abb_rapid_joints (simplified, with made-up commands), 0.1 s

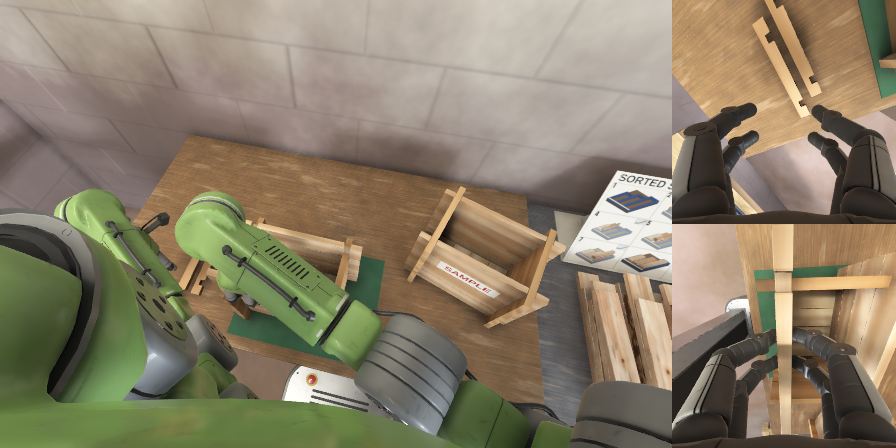R joints -67 -6 96 10 43 -123 112, 258 226 236, 0 0 -100, 100 -3 0, 8, tips 18 -11 146, 18 13 146, -18 12 146, -18 -12 146. L joints 56 -39 81 61 39 -117 42, 284 508 156, 6 10 -99, -50 -86 -12, 61, tips 18 38 146, 18 -38 146, -18 -38 147, -18 38 147. Torso joints 825. Base. Head 13 60. Camera 97 18 852, 48 11 -87, 22 -97 0
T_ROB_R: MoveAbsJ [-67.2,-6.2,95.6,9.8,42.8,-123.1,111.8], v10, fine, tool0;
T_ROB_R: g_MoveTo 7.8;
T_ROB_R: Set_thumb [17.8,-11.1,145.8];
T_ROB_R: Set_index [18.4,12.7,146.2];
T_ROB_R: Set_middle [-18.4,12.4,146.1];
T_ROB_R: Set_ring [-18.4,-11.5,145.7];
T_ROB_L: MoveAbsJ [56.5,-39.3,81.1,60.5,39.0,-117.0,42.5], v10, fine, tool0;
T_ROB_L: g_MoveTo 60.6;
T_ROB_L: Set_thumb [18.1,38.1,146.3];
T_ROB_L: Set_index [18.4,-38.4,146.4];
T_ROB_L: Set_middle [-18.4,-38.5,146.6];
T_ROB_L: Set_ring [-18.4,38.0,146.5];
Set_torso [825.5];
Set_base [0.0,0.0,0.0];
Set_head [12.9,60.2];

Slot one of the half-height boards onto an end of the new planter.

T_ROB_R: MoveAbsJ [-67.2,-6.2,95.3,9.9,42.6,-122.9,111.5], v20, fine, tool0;
T_ROB_R: g_MoveTo 0.0;
T_ROB_R: Set_thumb [17.7,20.0,126.8];
T_ROB_R: Set_index [18.4,-32.3,113.0];
T_ROB_R: Set_middle [-18.4,-31.4,114.2];
T_ROB_R: Set_ring [-18.4,30.5,114.8];
T_ROB_L: MoveAbsJ [59.8,-39.0,79.1,56.1,36.5,-114.0,54.5], v300, fine, tool0;
T_ROB_L: g_MoveTo 61.2;
T_ROB_L: Set_thumb [18.1,37.7,146.3];
T_ROB_L: Set_index [18.4,-38.9,146.4];
T_ROB_L: Set_middle [-18.4,-38.8,146.6];
T_ROB_L: Set_ring [-18.4,39.1,146.6];
Set_base [0.1,0.1,0.0];
